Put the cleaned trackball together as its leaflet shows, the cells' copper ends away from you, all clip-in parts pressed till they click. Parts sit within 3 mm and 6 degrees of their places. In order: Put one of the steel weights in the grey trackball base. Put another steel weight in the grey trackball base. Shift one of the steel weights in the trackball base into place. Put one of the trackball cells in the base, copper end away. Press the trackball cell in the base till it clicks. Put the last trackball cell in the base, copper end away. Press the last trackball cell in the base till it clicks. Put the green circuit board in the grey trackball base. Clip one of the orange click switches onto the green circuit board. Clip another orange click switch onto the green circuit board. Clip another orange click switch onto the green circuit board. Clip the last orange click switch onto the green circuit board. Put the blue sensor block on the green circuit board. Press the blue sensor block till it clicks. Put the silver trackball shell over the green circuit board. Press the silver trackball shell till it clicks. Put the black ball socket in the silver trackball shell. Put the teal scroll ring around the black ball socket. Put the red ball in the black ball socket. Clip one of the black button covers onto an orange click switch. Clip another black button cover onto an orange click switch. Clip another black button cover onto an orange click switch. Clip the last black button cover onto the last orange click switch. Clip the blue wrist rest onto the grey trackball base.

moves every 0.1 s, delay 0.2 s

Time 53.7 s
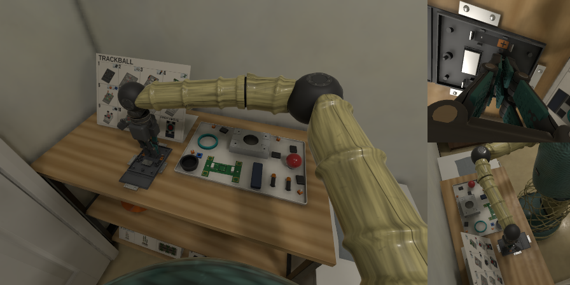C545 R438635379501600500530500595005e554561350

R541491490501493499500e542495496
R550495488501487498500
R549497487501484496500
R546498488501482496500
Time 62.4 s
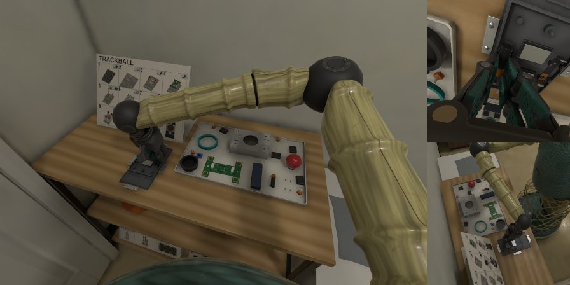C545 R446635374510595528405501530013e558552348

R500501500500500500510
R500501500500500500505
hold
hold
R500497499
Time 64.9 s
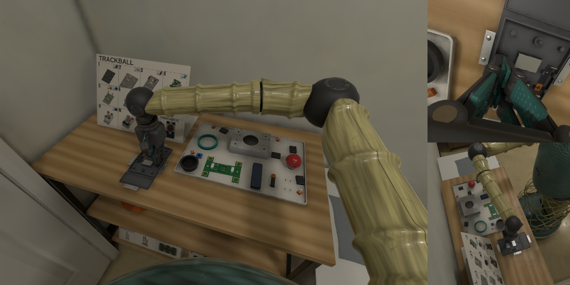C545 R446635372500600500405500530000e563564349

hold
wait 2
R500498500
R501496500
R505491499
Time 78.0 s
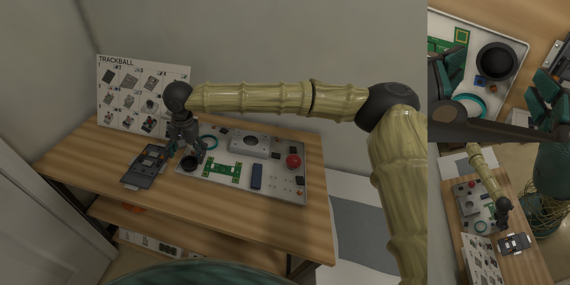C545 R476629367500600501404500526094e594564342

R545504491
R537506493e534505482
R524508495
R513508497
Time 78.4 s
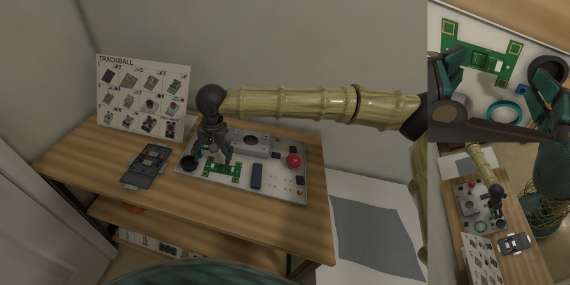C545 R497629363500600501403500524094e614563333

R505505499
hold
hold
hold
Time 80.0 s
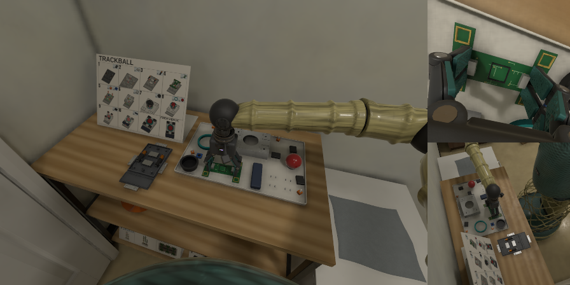C545 R504639363501600501403501525083e619569330

hold
R499491500
R497481501
R489473502e492487504
R480471503500503500500e483489509
R473477505500509500500e477488512
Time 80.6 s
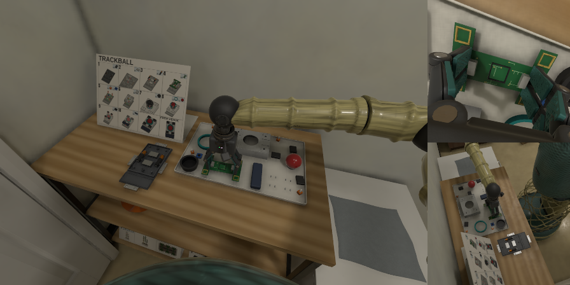C545 R503634363501600501403501525083e618565331

R470487505500515500500e472491514
R472494504500518500500
R475497504500518501500
R478499504501518501500
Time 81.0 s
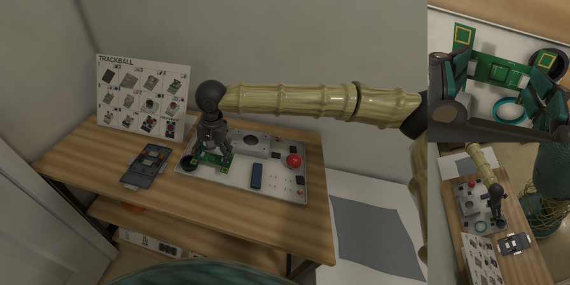C545 R493626365501600500407501537083e610562335

R478500503501519500500
R478500503500519500500
R478500503500518500500
R478500503500518501500e481500507
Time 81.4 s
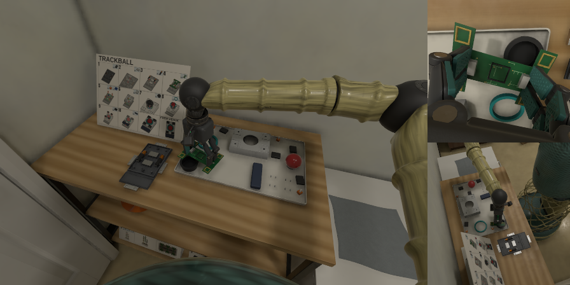C545 R482626366501600500423501564083e598560340

R478499504501519501500e480501507
R478500504501519500500e479500507
R478500504500518500500
R478500503500518500500
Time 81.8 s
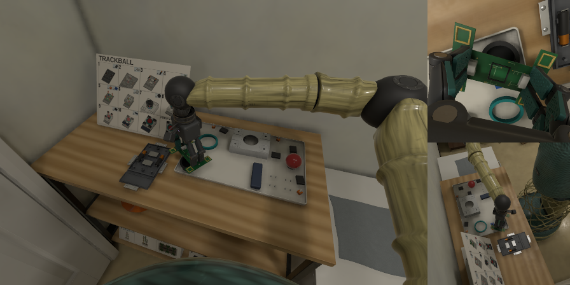C545 R473626368501600500444500583083e589559343

R478500503501518500500
R478500503501518500500
R478499503500519501500
R478499503500519501500
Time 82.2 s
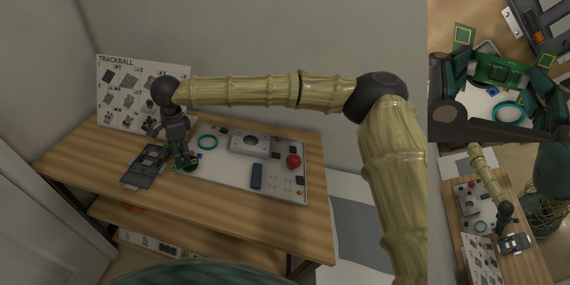C545 R465626370501600500465500594083e582559345

R478500504500518500500
R478500503501518500500
R478500504501519500500e480501503
R477501504501518501500
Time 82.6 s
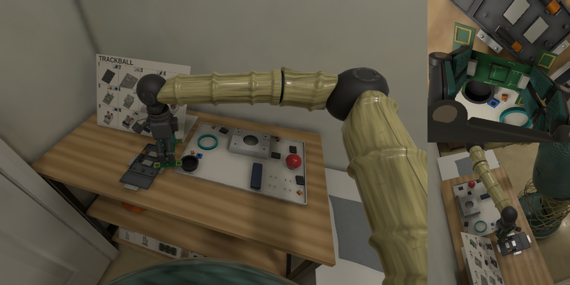C545 R455626371501600500493500600083e572557347

R475504504500517501500
R472509504500514500500
R472514504500510500500
R481516503501506500500
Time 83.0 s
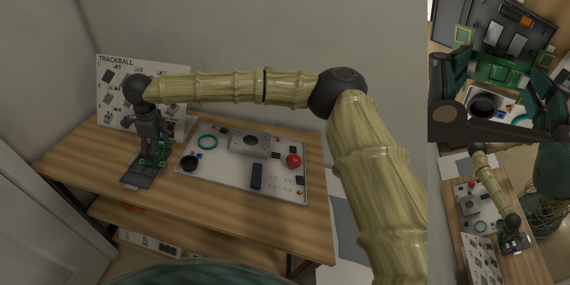C545 R445626373501600500520500598083e562558349

R492513501
R498507500
hold
hold
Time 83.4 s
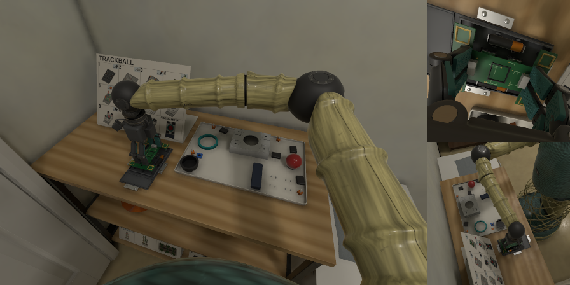C545 R437633374501600500530499595083e553560349

hold
hold
R501505500499500500500
R501510500499501500500
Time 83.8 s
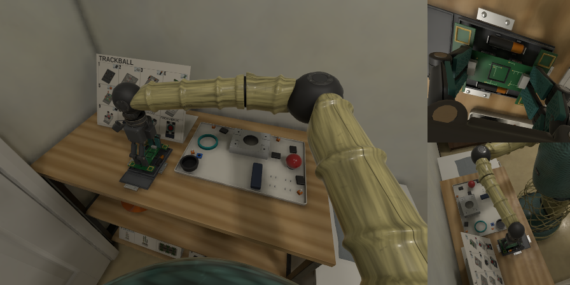C545 R437633374501600501530499595083e553561350

R500511500499501500500
R500508500
hold
hold
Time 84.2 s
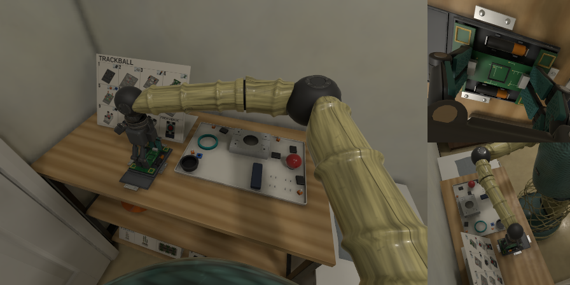C545 R437637374501600499531501595083e553563350

R500501500
hold
hold
R500501500500500500510
R500501500500500500505
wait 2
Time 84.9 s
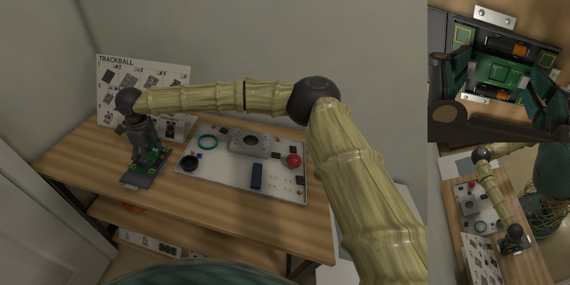C545 R437637375501600499531501595086e553563350

R500495499
R500486499
R501474501
R502461502
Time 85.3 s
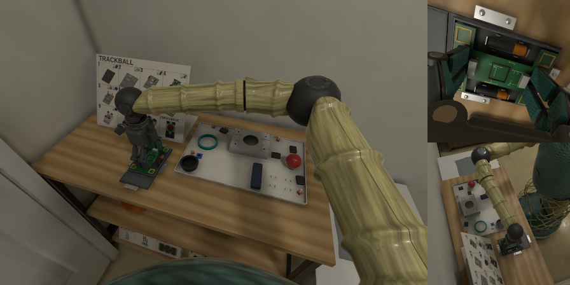C545 R437635374501600499531501595089e553562350

R507456506500499500500
R515457512500496500500e512483497
R521467517500491500460
R525479520500486500460
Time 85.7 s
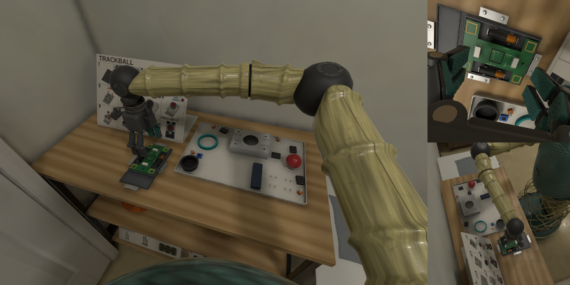C545 R440618377501600500528500596089e557554349

R525489520500483500460
R523496519500482500460
R521500518500481500483
R521500518500481499500
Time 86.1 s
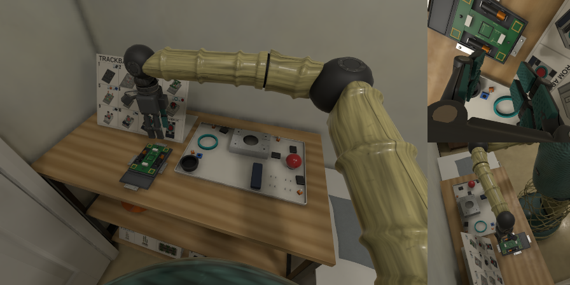C545 R449612384501600500509500600041e563552348

R521500518500481499500
R521500517500481500500
R522500517500482500500
R522500518500482500500
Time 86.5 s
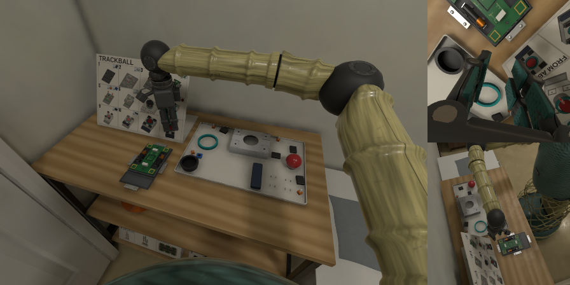C545 R458612392501600499480501598034e569554347

R521500518500481500500
R520500517500481500500
R521500517500482500500
R521500517501482500500
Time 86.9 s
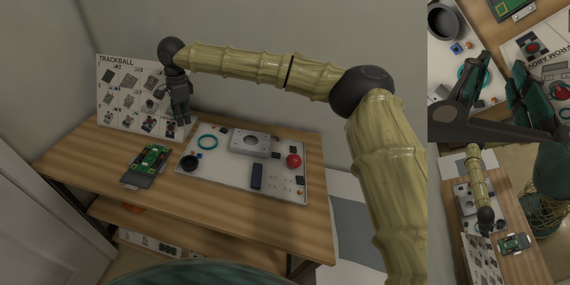C545 R468612400501600499454501589034e575556346

R521500517501481500500
R521500517500481499500
R521500518500482499500
R521500517500482500500e509507499
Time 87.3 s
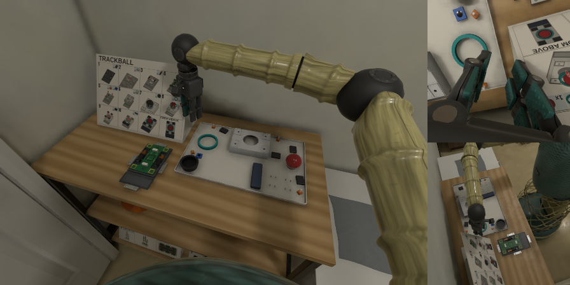C545 R477612407501600500431500572034e580557346

R522501517500481500500
R522503518501481500500
R522508519501482500500
R524517520500483500500
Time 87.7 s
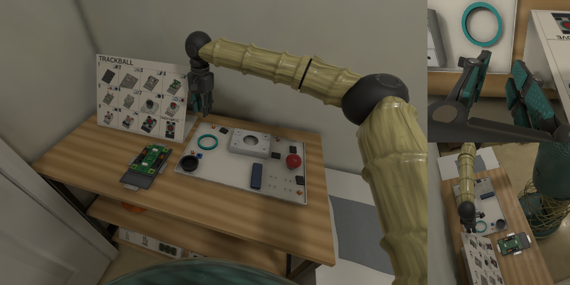C545 R486612414501600500413501550034e584560345

R522526518500487500500
R515533513
R508531506
R503522503
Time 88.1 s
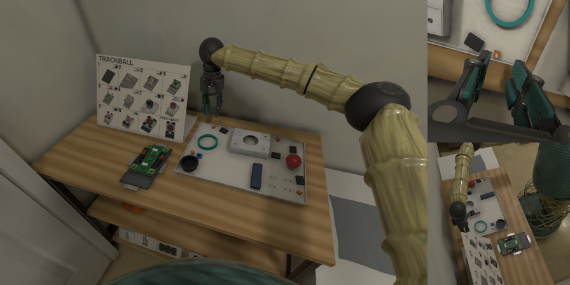C545 R496621422500600500405500530034e587564344

R501512501
R500505500
hold
hold
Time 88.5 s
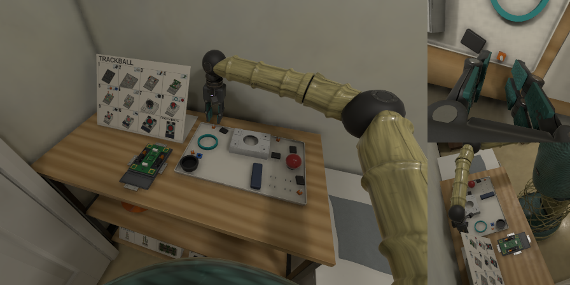C545 R497629424501600500405501530034e588569344

hold
hold
R501507503500500500481
R502514506
R501516505
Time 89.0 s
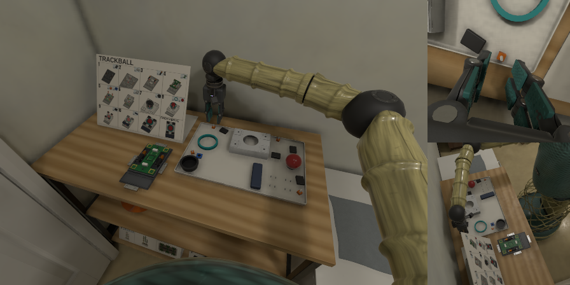C545 R497630424501600500405500530034e588569344

R500512501
R500507499
hold
hold
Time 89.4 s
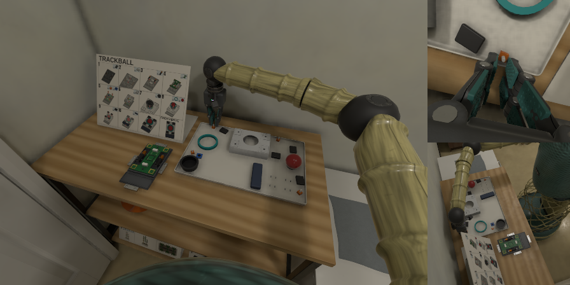C545 R498636425501600500405501530015e588573345

R499500500500500500485
hold
hold
hold
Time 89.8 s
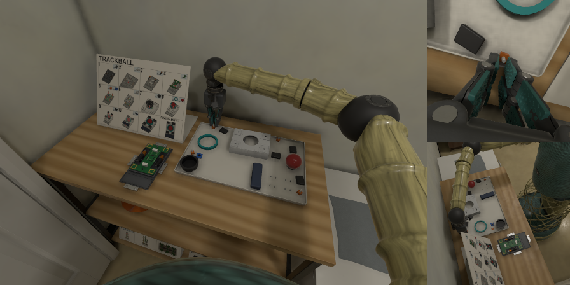C545 R498636425501600500405501530005e588573345

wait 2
R497492497
R493485491
R482483479e499493500
R472486468500499500500e498495500
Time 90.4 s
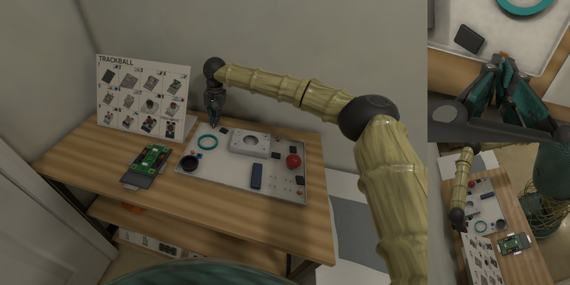C545 R497635425501600500405500530004e587572345

R466490462500498500500e494497502
R463493459499497500500
R462497458499497500500
R462498458
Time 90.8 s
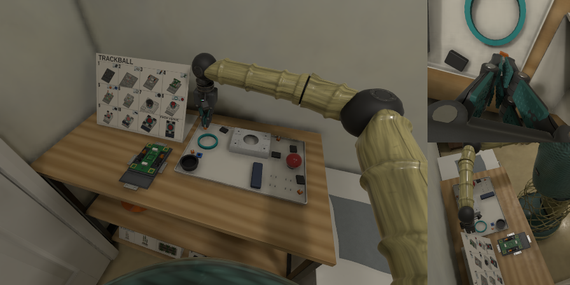C545 R485629411501600501404500529004e586569345

R463497459500498500500
R463497458499497500500
R463497458499497500500e481501504
R462498458499497500500
